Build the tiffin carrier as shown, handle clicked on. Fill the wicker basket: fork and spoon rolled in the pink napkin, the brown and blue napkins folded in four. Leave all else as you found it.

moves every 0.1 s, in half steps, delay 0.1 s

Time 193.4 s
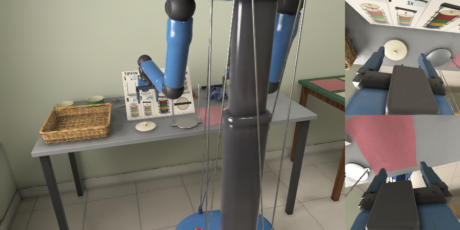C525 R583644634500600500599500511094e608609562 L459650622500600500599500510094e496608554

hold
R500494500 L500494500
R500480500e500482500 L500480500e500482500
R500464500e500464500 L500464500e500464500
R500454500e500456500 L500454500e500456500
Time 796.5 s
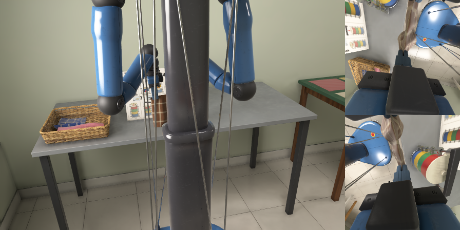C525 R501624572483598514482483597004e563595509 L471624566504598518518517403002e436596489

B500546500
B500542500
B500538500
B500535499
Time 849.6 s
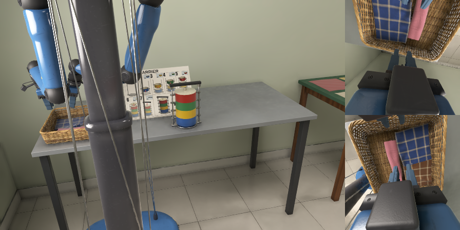C525 R357643602469595510484484597022e448591563 L329644598503599517515516403022e376597526

R538486496500500498508 L497490486502500498509
R551482493 L493488484504500498500
R559480494500502498510 L493484482502500498510
R567478492502502496500 L491482477502502496500
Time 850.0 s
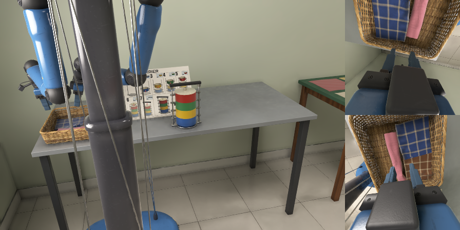C525 R366640601470595511484484597045e454593561 L327641595504598519516518403045e377597525

R573476492502500496511 L491482475504502496511
R577474491500500496500 L489482475504500496500
R579472491500500496511 L491480475502500496511
R581472491500500496500 L489478475504500496500
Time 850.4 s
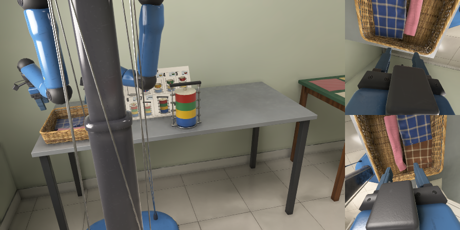C525 R380635600472595512485484597060e466596556 L326638590507598521515520403060e378597524

R581474491500500496509 L489480475504502496509
R577484491502500496500 L489482475504502496500
R575494493502502496500 L491482475502500496500
R568498494 L491486477502500496500
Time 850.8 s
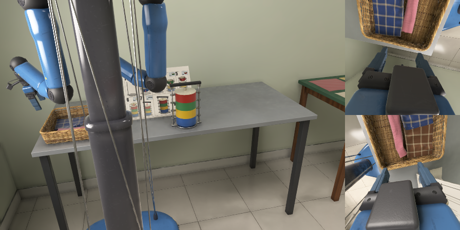C525 R400630597474596513484483597080e477597550 L323633584510596524515523404080e379597525

R560500494500500496500 L491492481
R553500493 L493496484502502498500
R542500495 L495498488502502498500
R530500498 L496500492502500498500
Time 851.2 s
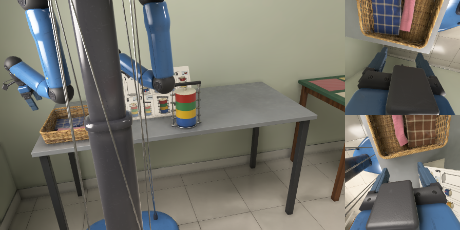C525 R413630596476596513484483597080e487597543 L322631580512596526515524404080e380597525

R518500499500500498500 L496500494
R508500498
hold
R500500500
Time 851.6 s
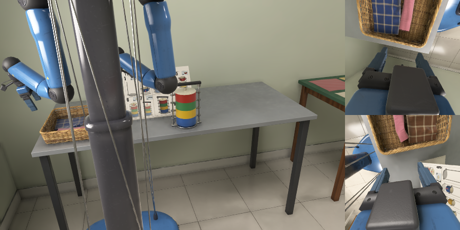C525 R416630596477596513484483597080e489596541 L321631579513595527515525404080e380597525

hold
hold
hold
hold
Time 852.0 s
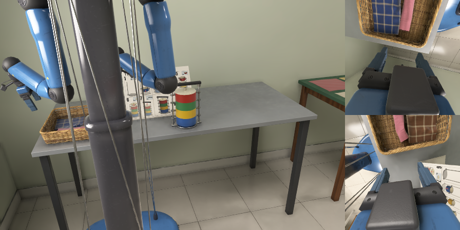C525 R416630596477596513484483597080e489596541 L321631579513595527515525404080e380597525

hold
hold
hold
hold
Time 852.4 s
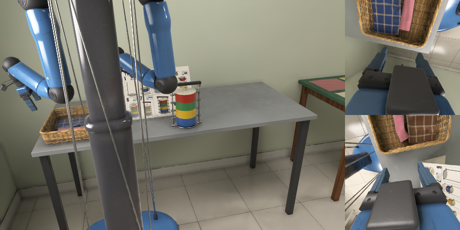C525 R416630596477596513484483597080e489596541 L321631579513595527515525404080e380597525

done
